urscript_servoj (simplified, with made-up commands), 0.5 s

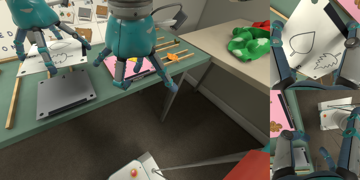R joints 53 37 -63 127 -115 102 147, 301 -123 903, 0 0 -100, -59 81 0, 33, tips 0 -23 112, 92 0 112, 0 23 111, -96 0 108. L joints 86 17 -87 67 -88 75 -35, 493 12 905, 0 0 -100, -20 -98 1, 126, tips 0 84 116, 85 0 116, 0 -85 116, -85 0 116. Torso joints 486. Base. Head -30 50. Camera 142 -38 1075, 56 -32 -77, -50 -87 0
right: servoj([0.9317, 0.6452, -1.1066, 2.2222, -2.0016, 1.7787, 2.5596])
right: rq_move(189)
right: set_thumb([0.000, -0.023, 0.112])
right: set_index([0.092, 0.000, 0.112])
right: set_middle([0.000, 0.023, 0.111])
right: set_ring([-0.096, 0.000, 0.108])
left: servoj([1.5035, 0.3045, -1.5154, 1.1746, -1.5422, 1.3116, -0.6141])
left: rq_move(0)
left: set_thumb([0.000, 0.084, 0.116])
left: set_index([0.085, 0.000, 0.116])
left: set_middle([0.000, -0.085, 0.116])
left: set_ring([-0.085, 0.000, 0.116])
set_torso([0.486])
set_base([0.000, 0.000, 0.0000])
set_head([-0.5244, 0.8732])

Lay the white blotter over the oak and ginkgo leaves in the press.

right: servoj([0.9308, 0.6468, -1.1067, 2.2255, -2.0028, 1.7789, 2.5608])
right: set_index([0.096, 0.000, 0.108])
right: set_middle([0.000, 0.023, 0.112])
left: servoj([1.5045, 0.3066, -1.5159, 1.1810, -1.5436, 1.3113, -0.6088])
left: set_thumb([0.000, 0.082, 0.117])
left: set_index([0.082, 0.001, 0.117])
left: set_middle([0.000, -0.082, 0.117])
left: set_ring([-0.083, 0.001, 0.117])
set_base([0.083, 0.003, -0.2508])
